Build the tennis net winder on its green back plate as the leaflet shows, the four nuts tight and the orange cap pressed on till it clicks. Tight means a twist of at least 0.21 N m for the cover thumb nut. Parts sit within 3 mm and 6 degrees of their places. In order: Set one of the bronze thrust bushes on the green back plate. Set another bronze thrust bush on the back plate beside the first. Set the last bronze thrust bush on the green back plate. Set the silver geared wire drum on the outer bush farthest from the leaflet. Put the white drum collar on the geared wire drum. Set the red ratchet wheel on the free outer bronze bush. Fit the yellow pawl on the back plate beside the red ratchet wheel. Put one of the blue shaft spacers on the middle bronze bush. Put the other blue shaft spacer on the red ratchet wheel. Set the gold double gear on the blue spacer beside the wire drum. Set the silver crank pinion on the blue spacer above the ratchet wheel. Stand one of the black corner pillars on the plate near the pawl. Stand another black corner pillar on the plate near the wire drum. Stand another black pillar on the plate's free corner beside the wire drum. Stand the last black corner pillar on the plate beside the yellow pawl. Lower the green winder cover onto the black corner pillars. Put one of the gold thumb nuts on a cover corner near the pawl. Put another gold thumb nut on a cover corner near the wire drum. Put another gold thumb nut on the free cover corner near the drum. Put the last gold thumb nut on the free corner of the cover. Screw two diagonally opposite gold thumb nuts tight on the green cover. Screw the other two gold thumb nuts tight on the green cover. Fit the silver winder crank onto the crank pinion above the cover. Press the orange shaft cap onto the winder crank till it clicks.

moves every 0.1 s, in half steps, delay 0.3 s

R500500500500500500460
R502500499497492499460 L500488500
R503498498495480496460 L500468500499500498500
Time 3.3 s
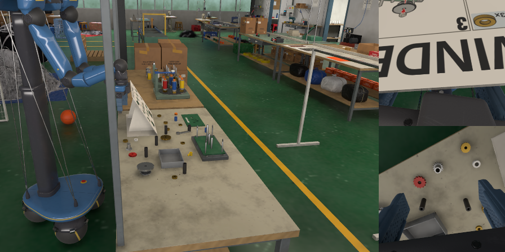C521 R415642670500600500507500600094e341607686 L397661766500600500493500400094e324616795

R506498499492466495500 L501444497496500493500
R508500498487452494460 L503424493494500487500
R510500497482442494473 L505410492491502482500
R511498495479436496500 L506400491489502474500
R514496496477432497500 L508398490486502469500
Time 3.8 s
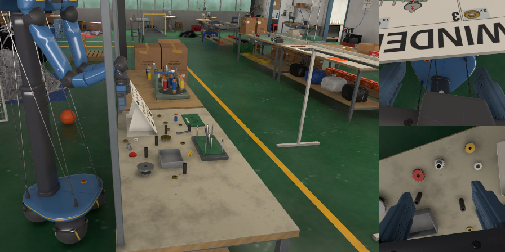C521 R417642670503600495487505599070e340607687 L398652766504600498493498400094e324616795

R513498494476432498500 L509402488486502469500
R513500494473434502500 L511404487485502467500
R514498496472434503500 L512406486485502467500
R516498495471434506500 L518408484485502467500
R513498494470434509500 L526412477486502466500
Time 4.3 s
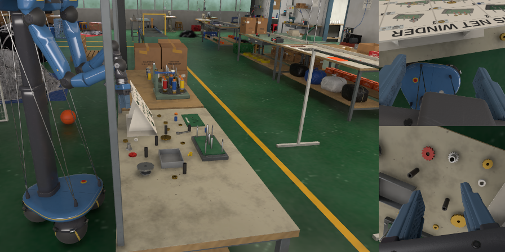C521 R420642669513597479432524569050e337609690 L400625763530594485489488401094e322616796

R513498494469436510500 L536418471486502466500
R514498496467438511500 L545424463485504467500
R514498496466440514500 L559434455487504468500
R511498495464440517500 L573444446487504468500
R511498495467444518500 L577458446488504472500
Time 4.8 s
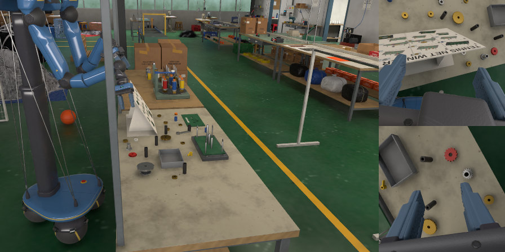C521 R424641667524590464404528508050e334611692 L407600757557577472482479404094e324615794

R511496495470452516500 L572474449491502477500
R510496497475464513500 L559488459494502483500
R506498499480474510500 L541494471495502489500
R503498501489484505500 L523498484
R498498501497494502500
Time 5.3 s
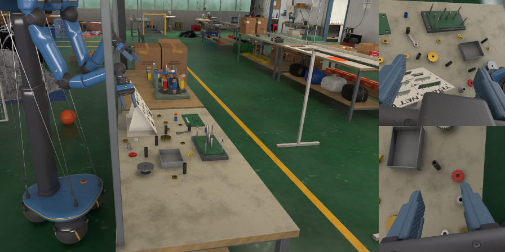C521 R428640666532581451412507453050e331612694 L426589742573558463473475407094e333613789

L500500500
R500500500
hold
B501497503
B505490510
B511481520
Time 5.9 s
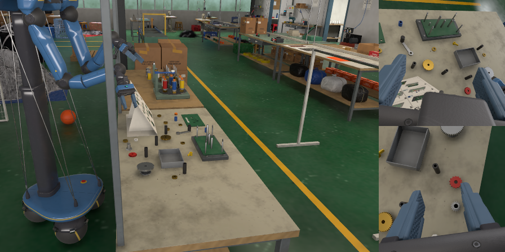C521 R428640666534579449417500444050e330612695 L430588739575554462471474408094e335612788

L503502493502500499500 B517472530
B522463538
B526456545
B529451552
B532448556
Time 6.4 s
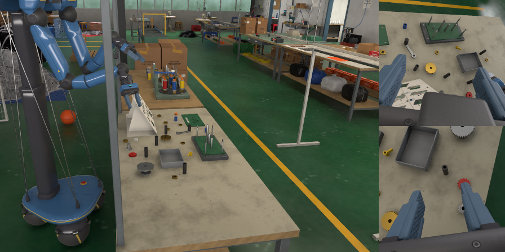C521 R436639668537579451420500440050e337612690 L434588741577554466477474406094e337612783

B534446559
B534445560
B533446559
B532448555
B529452551
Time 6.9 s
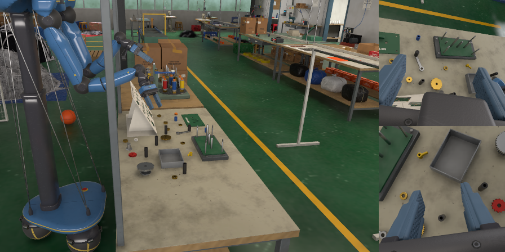C521 R466640671546579460434500425050e365612674 L449588742582554483496475403094e345612765

B525458545
B520465537
B516473529
B510482520
B505491510
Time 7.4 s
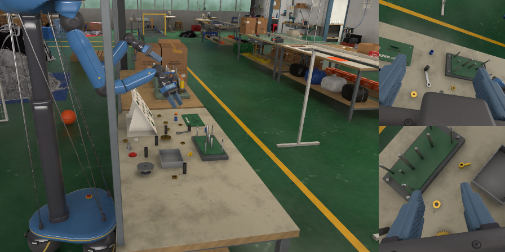C521 R495641682553579470451500413050e395612665 L464589748584554500516475404094e357612750

hold
hold
hold
hold
hold
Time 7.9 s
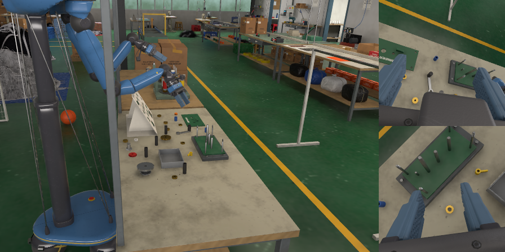C521 R504641687555579473456500410050e404612663 L468589752584554505522475406094e361612745

hold
R500504500 L502504499
R498512501e500514500 L498512501e500514500
R498524501e500530500 L496526500e502528499
R498536501e500540500 L498536501e500540500
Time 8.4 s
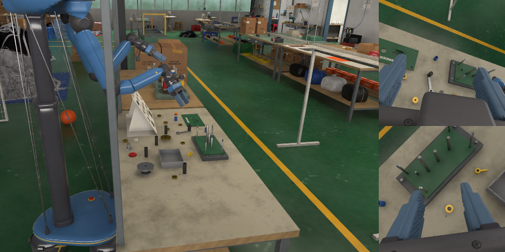C521 R503640687555579473456500410050e404612663 L468588752584554505522475406094e361612745

R500546500e499542498 L500546500e497542499
R502554499e497542499 L502552499e493544500
R502548499e499540498 L502546499e496542500
R500540500e500540500 L500540500e500540500
R498536501e500540500 L498538501e500540500
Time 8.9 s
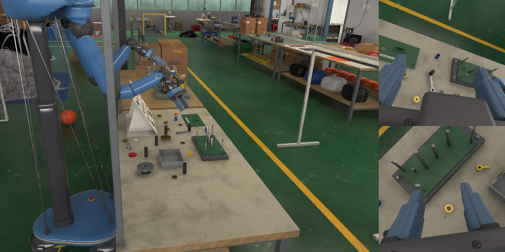C521 R503649688555579473456500410050e404620663 L467597752584554505522475406094e360620745

R498538501e500540500 L498538501e500540500
R500540500e500540500 L500540500e500540500
R500540500e500540500 L500540500e500540500
R499538498e500540500 L499538498e500540500
R499536498e500540500 L499536498e503540501
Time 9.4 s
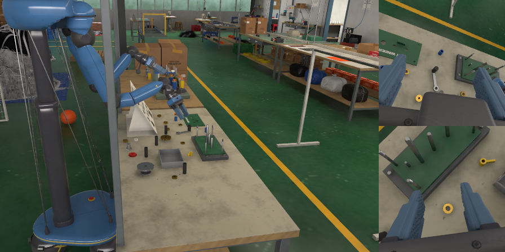C521 R503661688555579473456500410050e404631663 L468609752584554505522475406094e360631745

R500538500e500540500 L500538500e500540500
R500538500e501540502 L500538500e500540500
R500538500e500540500 L500538500e500540500
R500534500e500540500 L500534500e503538501
R500526500e503538501 L500526500e510536501
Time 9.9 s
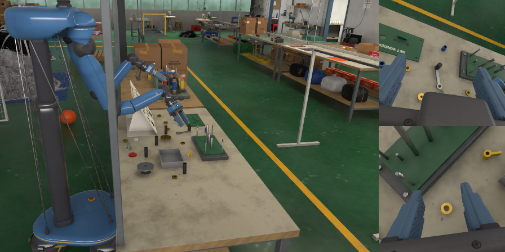C521 R503672687555579473456500410050e404642663 L468620752584554505522475406094e360643745

R500512500e503522501 L500512500e507522500
hold
hold
L497502499
hold
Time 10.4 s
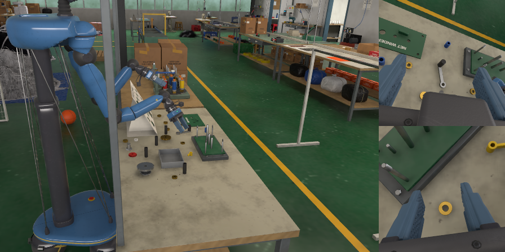C521 R503680687555579473456500410050e404652663 L468628752584554505522475406094e361652745

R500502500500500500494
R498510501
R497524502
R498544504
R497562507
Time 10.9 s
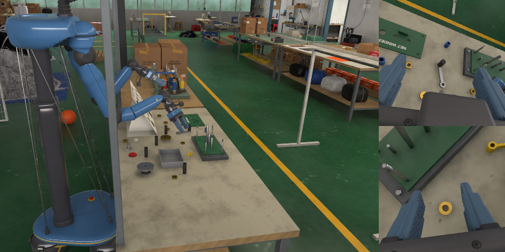C521 R503680687555579473456500410050e404652663 L468628752584554505522475406094e361652745

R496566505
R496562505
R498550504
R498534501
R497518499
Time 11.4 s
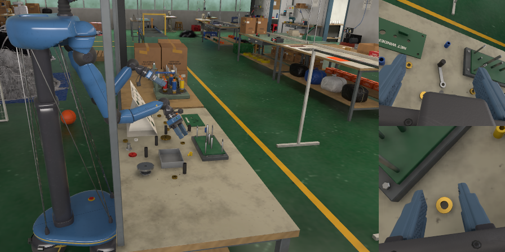C521 R502693688555579473456500410044e402652662 L468628752584554505522475406094e361652745

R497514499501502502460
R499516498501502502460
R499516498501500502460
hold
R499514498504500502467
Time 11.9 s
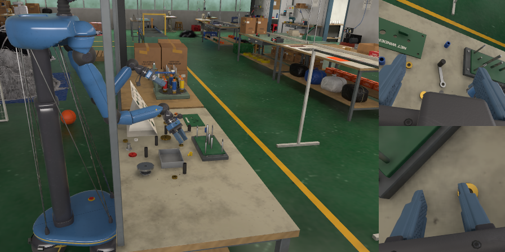C521 R502700689555578472456500410044e402652663 L467628752584554505522475406094e361652745

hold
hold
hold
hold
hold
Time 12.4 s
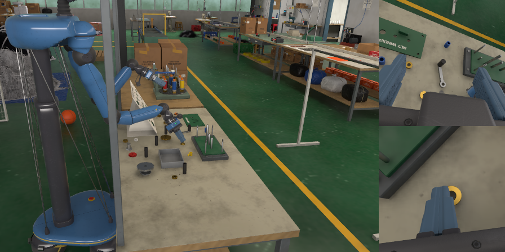C521 R502700689556578473456500410000e402652663 L467628752584554505522475406094e361652745

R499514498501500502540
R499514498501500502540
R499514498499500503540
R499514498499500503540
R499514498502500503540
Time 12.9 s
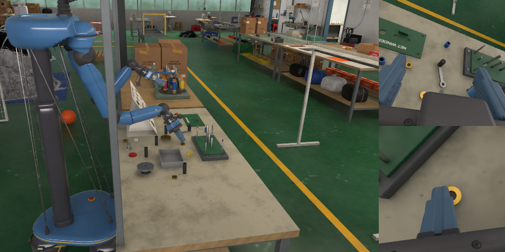C521 R502700689556578473456500410000e402652662 L467628752584554505522475406094e361652745

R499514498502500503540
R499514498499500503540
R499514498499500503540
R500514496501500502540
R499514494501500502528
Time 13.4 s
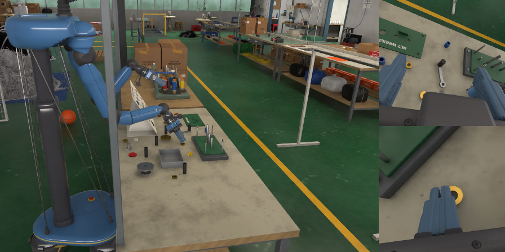C521 R502700689556578473456500410009e402652662 L467628752584554505522475406094e361652745

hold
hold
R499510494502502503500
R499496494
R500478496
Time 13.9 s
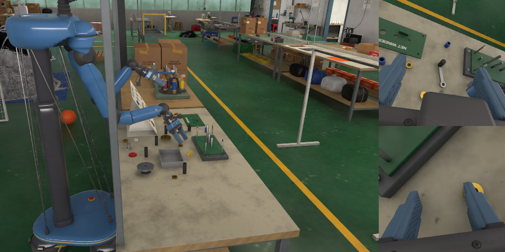C521 R502700690556578473456500410057e402652663 L467628752584554505522475406094e361652745

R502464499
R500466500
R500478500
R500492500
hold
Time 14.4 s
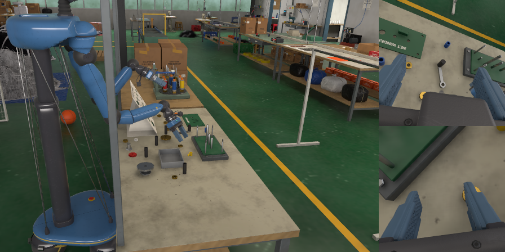C521 R502695689555579473456500410058e402652662 L468628752584554505522475406094e361652745

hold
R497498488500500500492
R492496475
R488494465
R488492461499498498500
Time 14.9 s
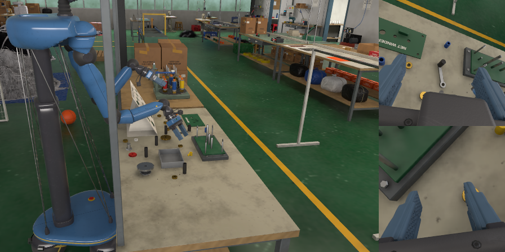C521 R502693689555579473456500410058e402652662 L468628752584554505522475406094e361652745

R488494465
R492496475
hold
hold
R500500500
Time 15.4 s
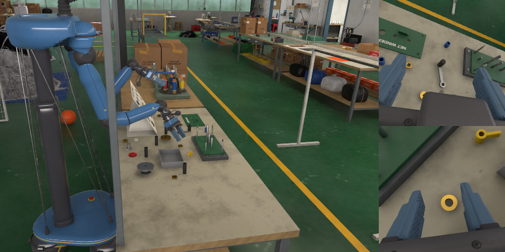C521 R499691680556579473457500410050e397654658 L468628752584554505522475406094e361652745

hold
R499502498500500500494
R500512500
R500524500
R500532500501500502500
R498538501
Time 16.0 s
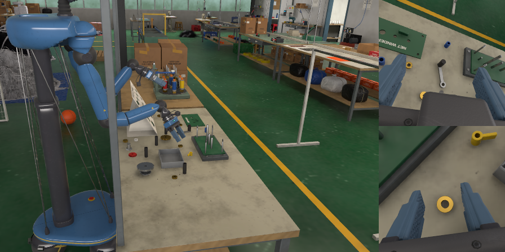C521 R499692678555579473456500410050e396655657 L468628752584554505522475406094e361652745

R498532501
R500520500
R500510500
hold
hold
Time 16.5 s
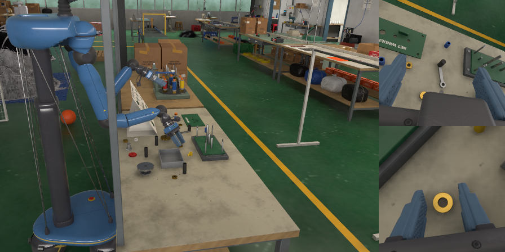C521 R499701679555579473456500410044e396655657 L468628752584554505522475406094e361652745

R500498500500502500460
R500498500500502500460
R500500500500500500460
hold
hold
